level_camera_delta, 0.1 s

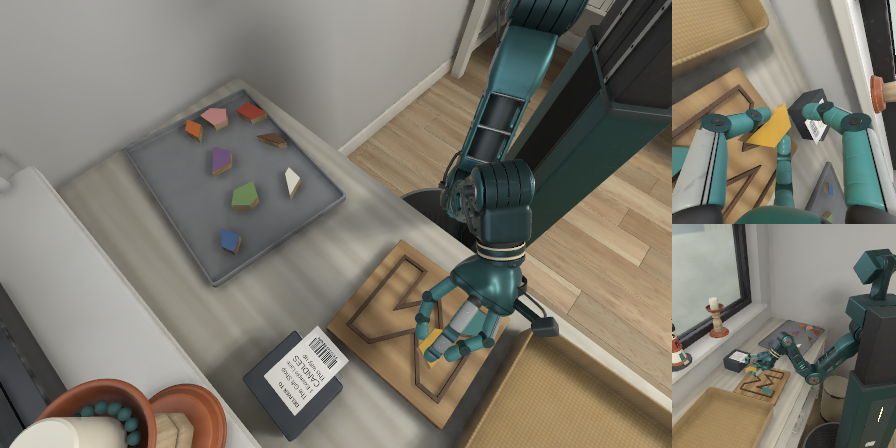R 150 539 90, -53 60 -61, -85 -39 36, 41, tips 0 -27 152, 29 17 152, -23 13 153. Base. Camera 677, 0 88 47, 100 0 0

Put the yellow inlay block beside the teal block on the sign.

R547529500500488499485t500502498i500500500m503498498
